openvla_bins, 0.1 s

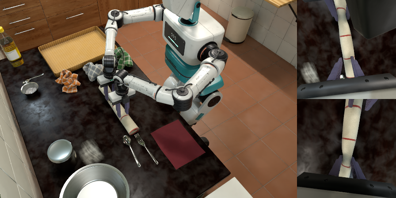R -225 -14 1462, -9 68 72, -85 33 -42, 34. L -137 75 1333, -5 67 74, 85 -36 39, 34. Base. Camera 1897, 0 -64 -77

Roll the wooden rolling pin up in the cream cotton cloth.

128 128 128 128 128 128 57 129 128 128 127 127 128 148 128 128 128
